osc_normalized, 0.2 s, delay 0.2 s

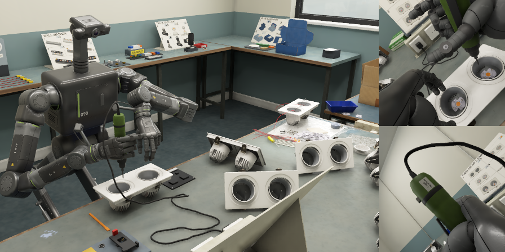R 508 -88 1033, 30 94 15, 88 -33 35, 63, tips 14 -9 123, 15 93 125, 6 44 78, -10 40 75, -24 39 70. L 455 -19 920, -2 -9 -100, -96 28 0, 57, tips 15 -10 125, 23 -82 125, 6 -83 125, -10 -40 66, -21 -39 60. Base. Camera 1492 -877 1572, -63 68 -37, 73 69 1

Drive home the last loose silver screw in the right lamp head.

[0.000, 0.000, 0.000, 0.000, 0.000, 0.000, 0.12, 0.015, 0.020, 0.003, 0.000, -0.016, 0.000, -0.005, 0.001, 0.008, 0.001, -0.005, 0.017, -0.008, -0.007, 0.008, 0.000, 0.000, 0.000, 0.000, 0.000, 0.000, -0.20, 0.000, 0.000, 0.000, 0.000, 0.000, 0.000, 0.000, 0.000, 0.000, 0.000, 0.000, 0.000, 0.000, 0.000, 0.000, 0.000, 0.000, 0.000]
